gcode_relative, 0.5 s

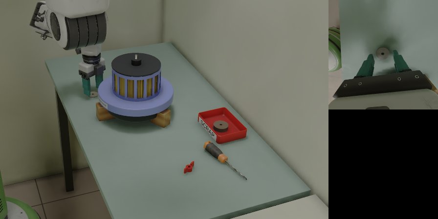R 128 557 27, 0 0 -100, 42 91 0, 54. Base. Camera 760 -981 998, -18 82 -54, 97 24 3

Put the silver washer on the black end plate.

G91 G1 X-1.3 Y-0.4 Z-13.5 A0.0 B0.0 C0.0 S29.1
